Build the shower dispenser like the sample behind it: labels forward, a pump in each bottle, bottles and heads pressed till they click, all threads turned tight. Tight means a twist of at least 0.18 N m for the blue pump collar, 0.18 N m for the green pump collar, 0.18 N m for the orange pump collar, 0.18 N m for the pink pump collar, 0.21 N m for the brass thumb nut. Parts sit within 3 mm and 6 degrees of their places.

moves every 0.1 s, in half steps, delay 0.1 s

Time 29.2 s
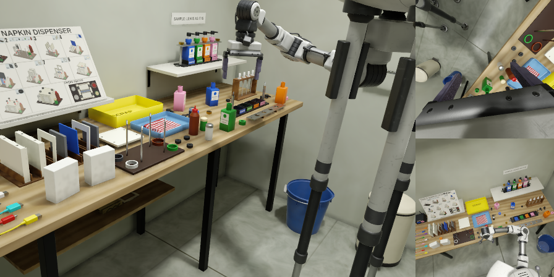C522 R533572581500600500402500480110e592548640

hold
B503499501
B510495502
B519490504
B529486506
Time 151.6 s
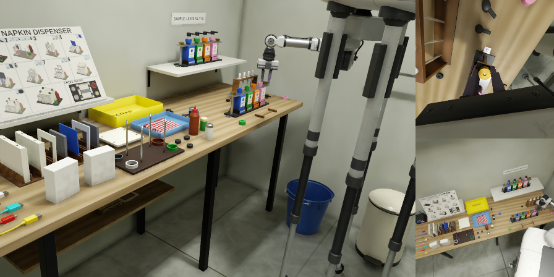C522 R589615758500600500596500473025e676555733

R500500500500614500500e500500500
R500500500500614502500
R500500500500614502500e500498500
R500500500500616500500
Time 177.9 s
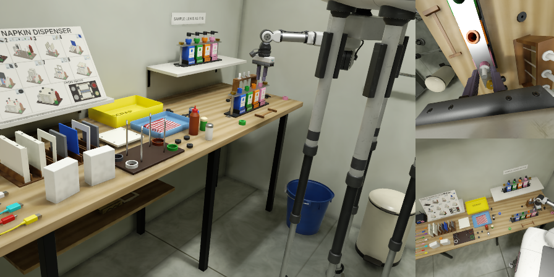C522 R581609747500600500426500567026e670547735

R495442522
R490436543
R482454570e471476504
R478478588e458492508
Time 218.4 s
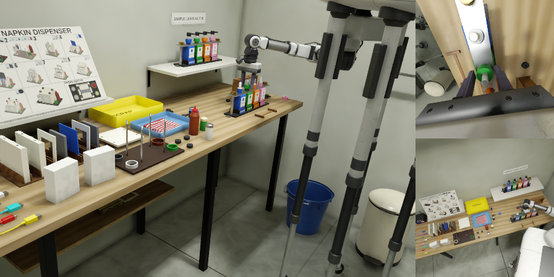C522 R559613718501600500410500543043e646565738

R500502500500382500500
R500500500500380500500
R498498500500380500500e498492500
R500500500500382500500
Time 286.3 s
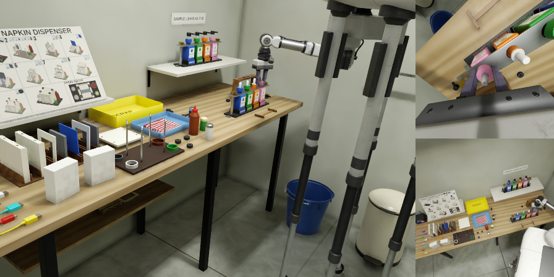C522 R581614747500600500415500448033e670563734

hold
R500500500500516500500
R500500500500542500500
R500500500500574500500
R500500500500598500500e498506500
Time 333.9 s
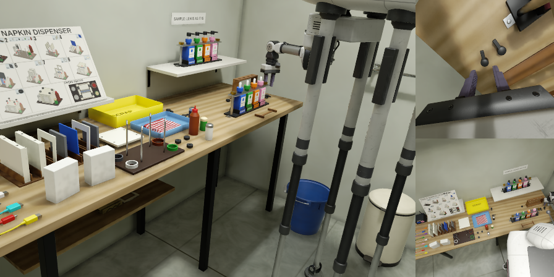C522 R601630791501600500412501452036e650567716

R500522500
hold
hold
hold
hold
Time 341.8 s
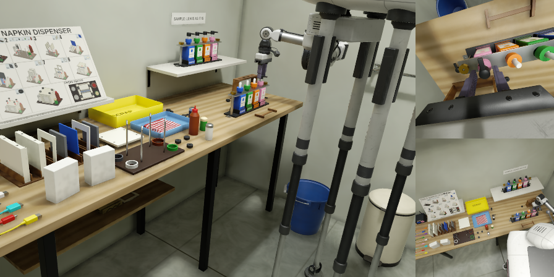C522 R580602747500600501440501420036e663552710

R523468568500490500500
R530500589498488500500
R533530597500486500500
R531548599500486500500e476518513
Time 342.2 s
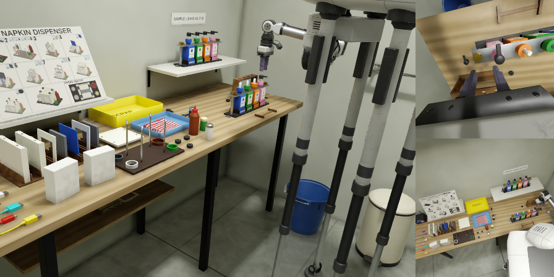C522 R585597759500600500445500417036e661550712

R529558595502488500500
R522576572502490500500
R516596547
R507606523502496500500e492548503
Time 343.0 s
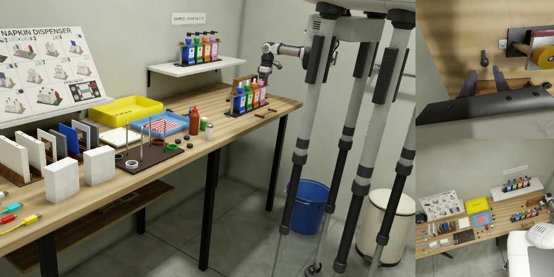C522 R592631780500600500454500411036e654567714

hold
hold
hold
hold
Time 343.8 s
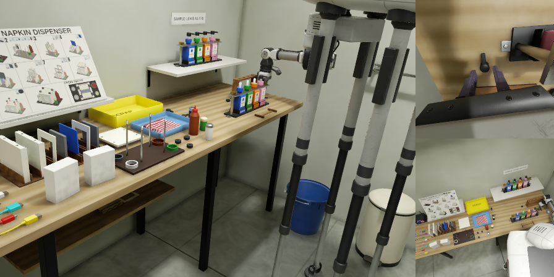C522 R592637780500600500454500411036e653569714

R500532500
R500522500
R500512500
hold
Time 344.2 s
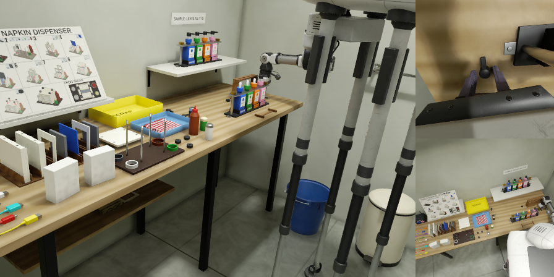C522 R592643780500600500454500411036e652573714

hold
R500500500
R500500500500500500464
hold
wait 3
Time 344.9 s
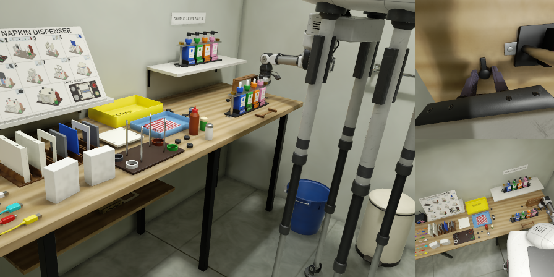C522 R592643780500600500454500411025e652573714

hold
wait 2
R500480500
R500454500e506472503
R500422498e507458505
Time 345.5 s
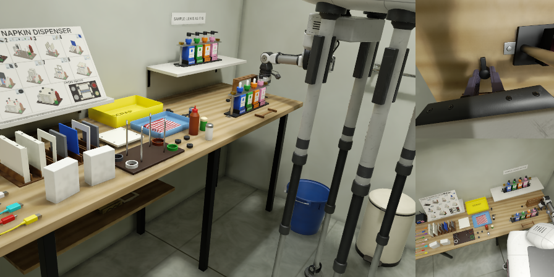C522 R592639780500600500454500411023e653571714

R499402496e510450503
R494394485e510444503
R488394472
R480402455500502500500
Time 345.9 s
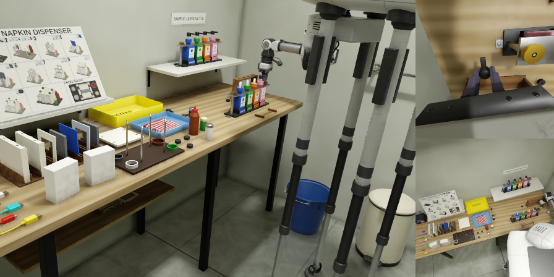C522 R590617777500600500454500411023e655560714

R474412440
R468426425498502500500
R463436418e511464493
R460442414498502500500
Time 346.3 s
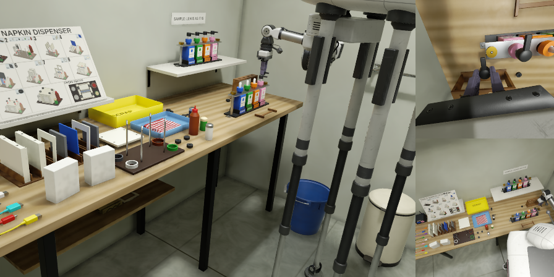C522 R585602765500600500453500412023e658554713

R460442412
R460444410500502500500
R462448412500502500500e492470501
R463472418498502500500e490476503
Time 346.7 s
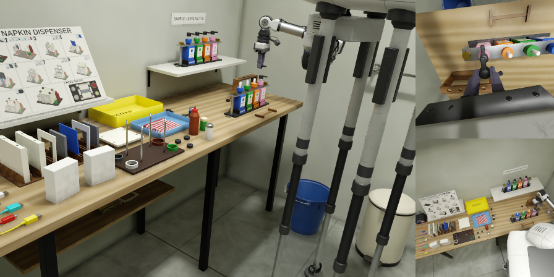C522 R576589744500600501451501413023e659546712

R467498429498502500500
R478522455
R491532481
R497524495
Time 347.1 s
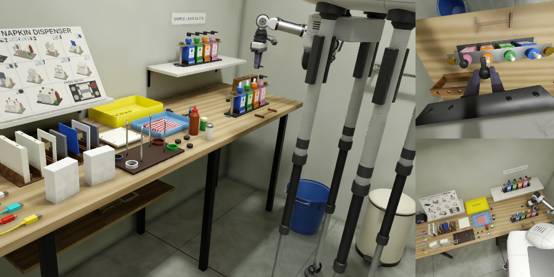C522 R571590734501600500451501413023e657546713

hold
hold
hold
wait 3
R499516496
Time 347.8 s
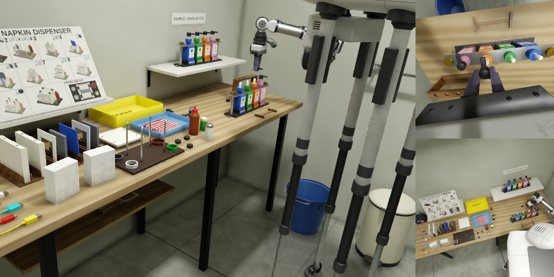C522 R571592734500600500451500413023e657547713

R495532491500498500500
R495544493
R496544497e502518500
R500536500e504512499
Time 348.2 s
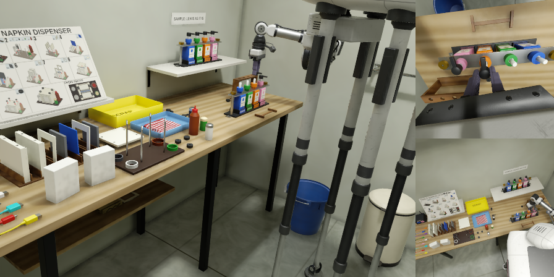C522 R570599733500600500451500413023e657551713

R500524500
R500512500
hold
hold
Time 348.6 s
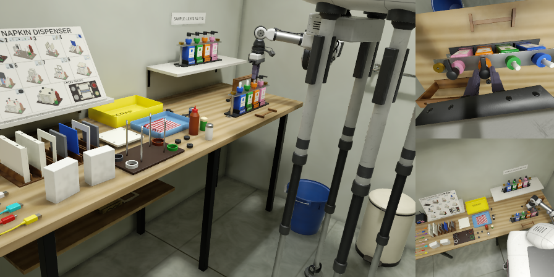C522 R570603733500600500452500413023e658553713

hold
R502510500
R502520500
R502528502
R502530502
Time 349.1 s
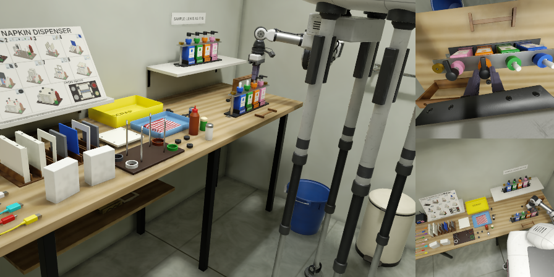C522 R570605733500600500452500412023e658554713

R502524500
hold
hold
R502516500
R502510500
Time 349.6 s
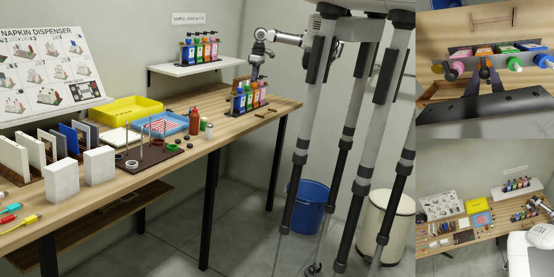C522 R570605733500600501452500412023e658554713

R502502500
R502498500
hold
hold
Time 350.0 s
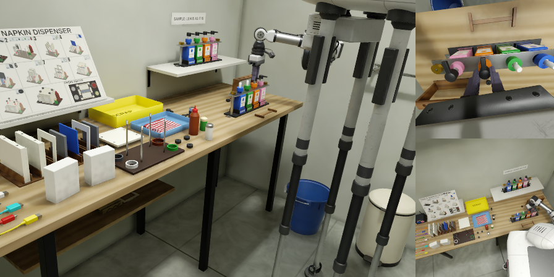C522 R570605733500600500452500413023e658554713

R502496500500500500513
hold
hold
hold
hold
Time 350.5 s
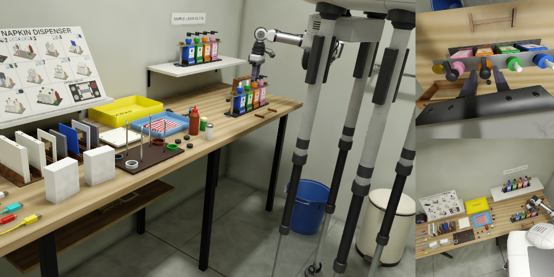C522 R570605733500600500452500413036e658554713

hold
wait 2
R498480500500500500524
R494456497500498500500e492472503
R472440486500490498500e472460512
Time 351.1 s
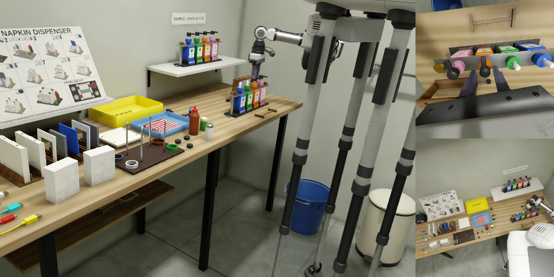C522 R570602733500600500452500412036e658553713

R443438474503482496500e446458523
R416460462503472496500e419470531
R403486454503468496500e407482531
R398500451503466494500e395490530
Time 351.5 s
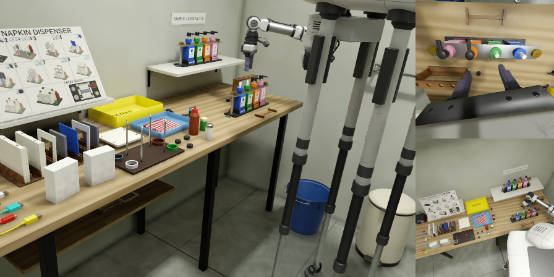C522 R554592725502600502468503405060e642545719

R396500449503466494500e390486523
R396500449503466494500
R398500451503466494500
R398500451503464496500
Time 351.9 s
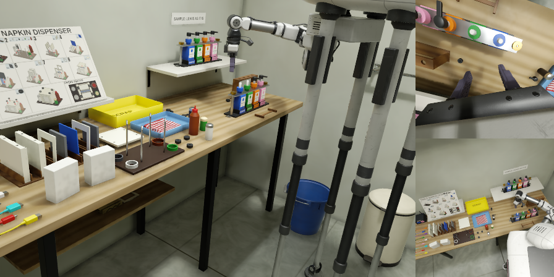C522 R535592716506600505490505401060e624543722

R398500451501464496500e384492492
R398500451501466494500e385490484
R396500451501466494500e384492476
R396500451501466494500e387498468
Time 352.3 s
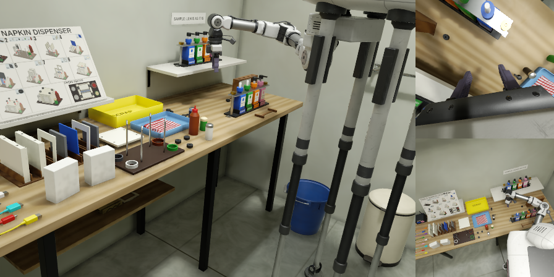C522 R513592706509599507516506401060e599541721

R398500451501466494500e385494458
R398500451501466494500
R398500451501466494500
R398500451501466494500
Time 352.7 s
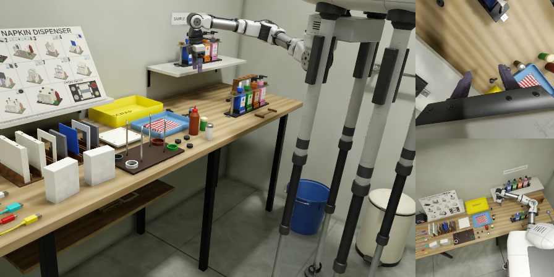C522 R491591696512599510540505409060e575541713

R398502451499466494500e396500423
R398510451499466492500e401504412
R405522455499470494500e408512408
R432560468501478496500e437530433
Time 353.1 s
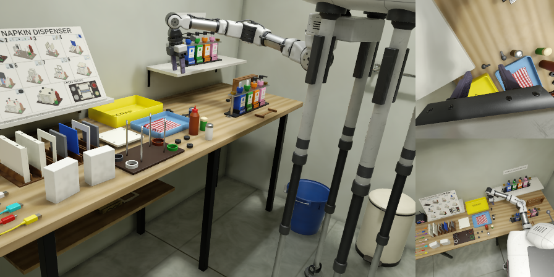C522 R470593685515598513562501421060e552541696

R461592487500488498500e468546465
R486612498e489558492
R496614501e500560502
R500610500e502554502
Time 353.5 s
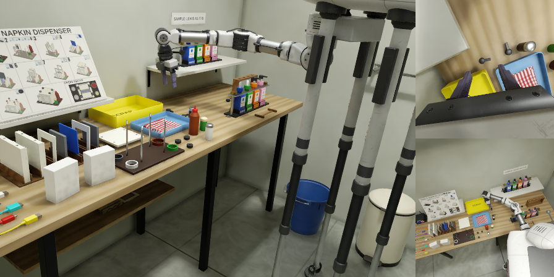C522 R462612682516598514568499426060e542550686

R500602500e497550495
R500576500
R500550500
R500524500
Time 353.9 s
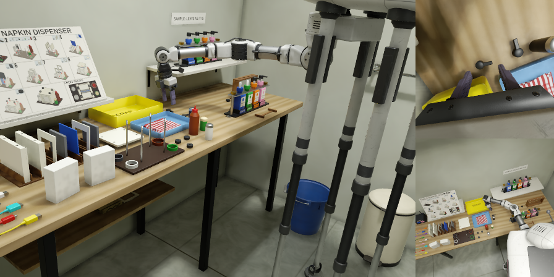C522 R462631682516598514568499426060e542562685

hold
hold
hold
R500500500
hold
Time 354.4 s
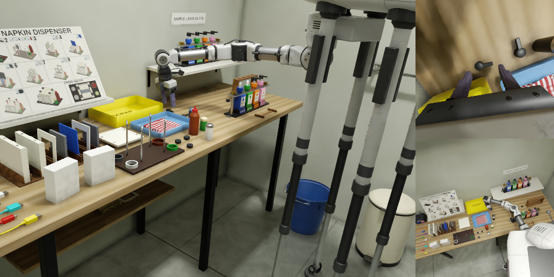C522 R462632682516598514568500426060e542562685

hold
R501514504
R503528508502498500500
R505538511
R505538507
R505532505
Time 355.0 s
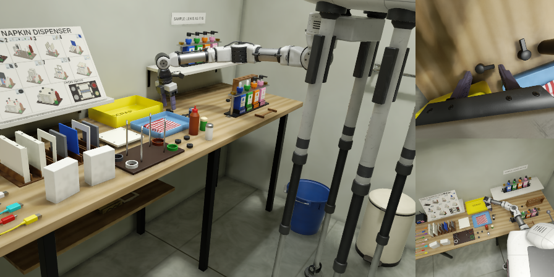C522 R463637684516598515568500427060e542565686

R503522505
R502512502
hold
hold
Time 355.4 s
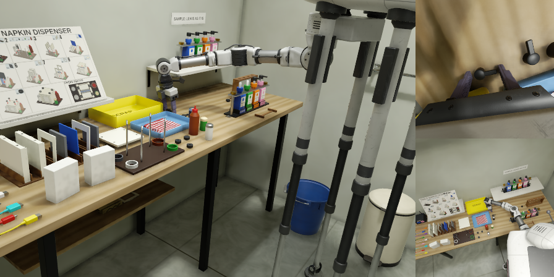C522 R464642684516598515568500427060e543568686

hold
R500500500500500500460
R500500500500500500460
R500500500500500500460
hold
R500500500500500500460
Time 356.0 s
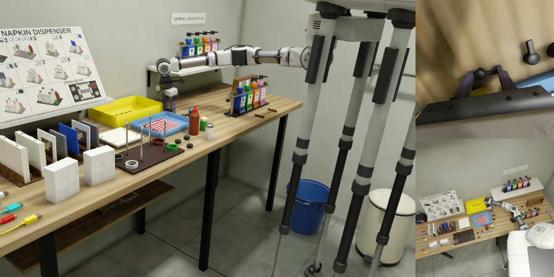C522 R464642684516598515568500427048e543568686

R500500500500500500490
R500500500500500500490
R500500500500500500490
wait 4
R496480497
R495458493e496472501
R493428491
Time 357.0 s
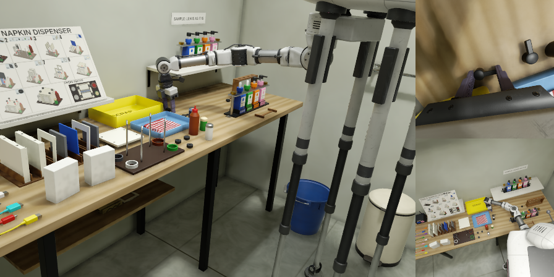C522 R463640684515598515568500427047e543567686

R495406495
R496392497
R498392498
R500392500e502442500
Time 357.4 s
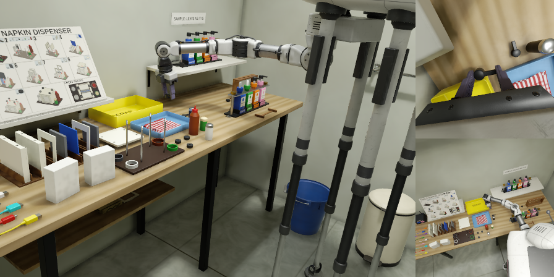C522 R462617683515598515568501427047e543555687

R506394503e508438503
R519396507500498500500e520444517
R539404511e534450533
R564426521500496500500e553452554
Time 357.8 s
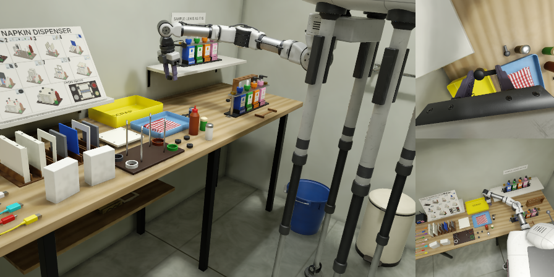C522 R466595684515598515569501427047e547543691

R583448528e577450567
R596470534498496498500e585456568
R602486534498494498500e594472568
R604494535498494498500e594482562
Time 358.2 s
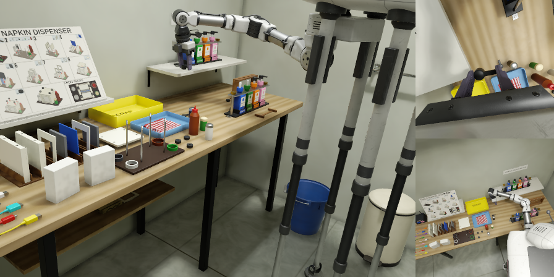C522 R483588690514598515571501429047e559535701

R604492535500496498500
R604492533500496500500
R604492533500494500500e603492543
R604492535498494498500e604490535
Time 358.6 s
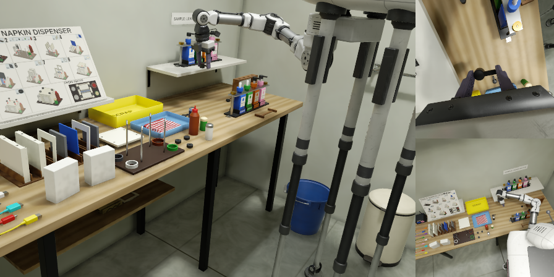C522 R504586696513598516574501432047e580532713

R604492535498494498500e603492526
R602494534500494500500e606494521
R602494534500494500500e609498515
R602492534500496498500e608500509
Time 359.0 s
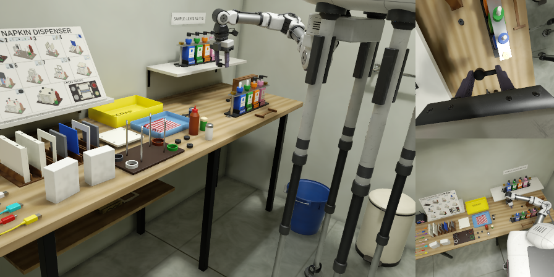C522 R526584703513598517577501436047e602531719

R604492535500496498500e609502501
R604492535500494498500e612502493
R601498532e612486481
R585520528498496500500e596482475
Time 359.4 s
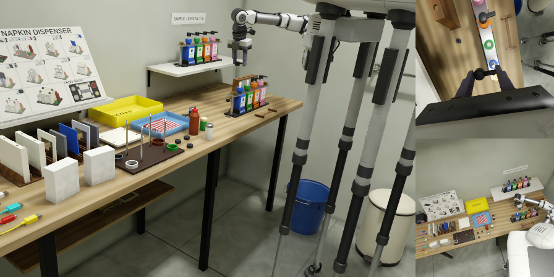C522 R548583711513598517579500439047e626531720

R566540521500496500500e571500482
R539546513e541518494
R515538506e514516500
R502522500
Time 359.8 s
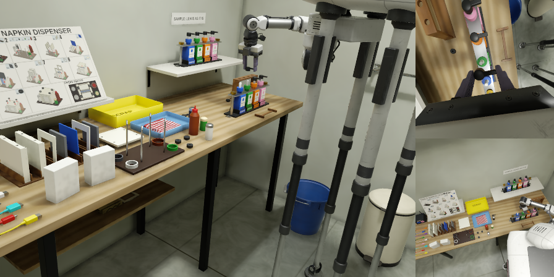C522 R560590714512598517580500440047e642531716

hold
hold
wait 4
R505514509
R510530518498500498500
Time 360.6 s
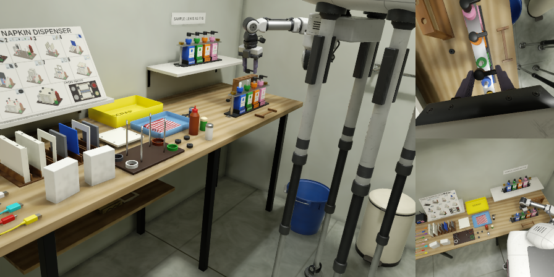C522 R560592714512598517580500440047e643532716

R508544513
R503546506500500500500
R502538502
R502526500
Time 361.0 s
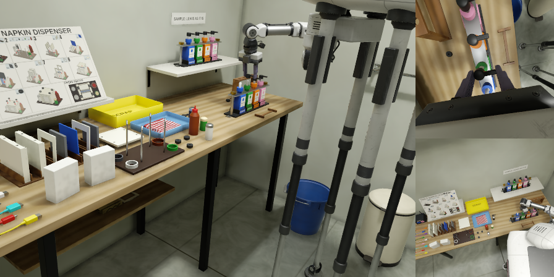C522 R561600717513598516580499440047e643536717

R500512500
hold
hold
R500512502e500498500
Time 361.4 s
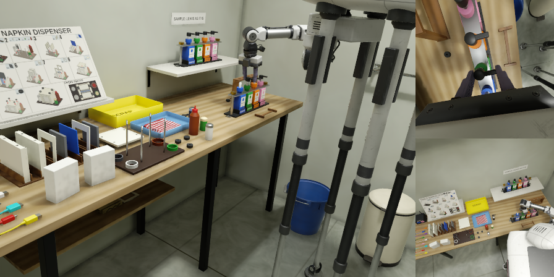C522 R562603717513598517580499440047e644538717

R500522502
R502528502
R501534504
R501532504
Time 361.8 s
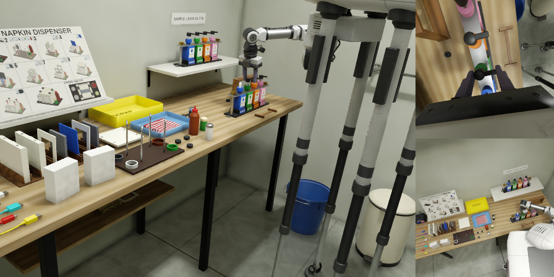C522 R562605717512598518580501440047e644538717

hold
hold
R502516502
R502508502
R502502502
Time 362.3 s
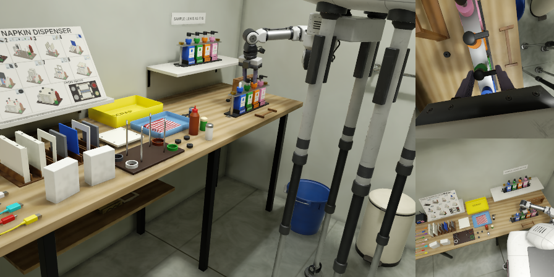C522 R562605717513598517580500440047e644538718

R502498502
hold
hold
R502496502500500500513
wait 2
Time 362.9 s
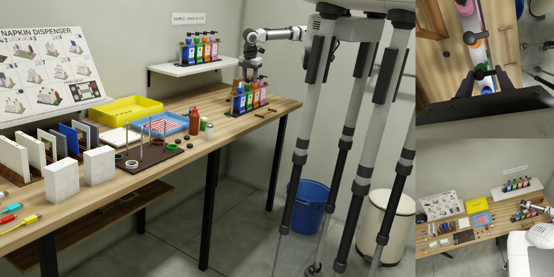C522 R562605717513598516580499441047e644539718

hold
R500498502
hold
hold
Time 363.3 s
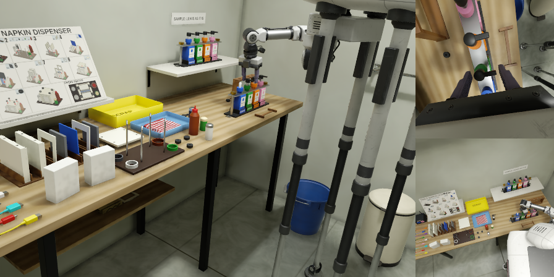C522 R562604717513598516580500440060e644538717

hold
R500488500
R500478500
R500474500
R500478500
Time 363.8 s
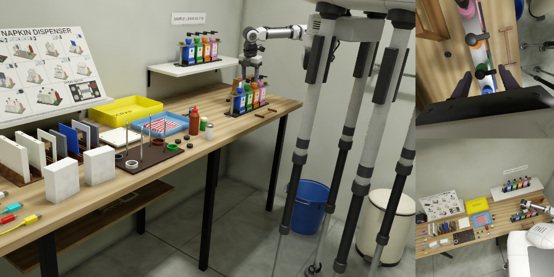C522 R562602717513598516580500440060e644537717

R500486500
hold
hold
hold
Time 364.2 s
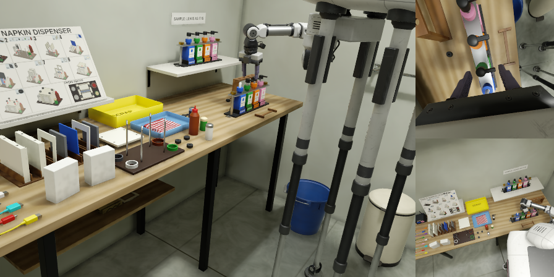C522 R562599717513598516580500440060e644536717

R498482498500500500472e499484496
R491466493498500500500
R463468479494498503500
R435484463487496506500
R416508452483494508500e430518523
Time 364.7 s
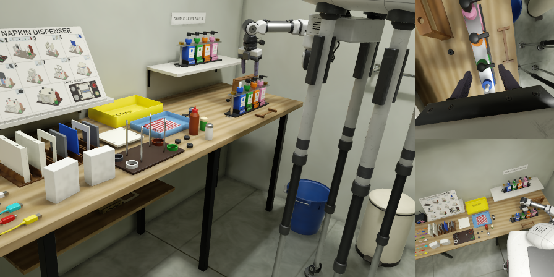C522 R559594715512598515581499441060e641534717

R410526447482492510500e424528522
R410536447482494510500e425536520
R410536447482494510500e425540516
R410538449482494510500e426544512
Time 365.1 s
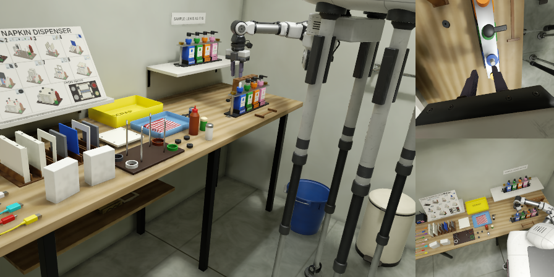C522 R540598704506600503583497445032e626539722

R410536447482494512500e426544506
R412536447484494512500e429544502
R412536447484494512500e428544496
R410536447484494512500e428542494
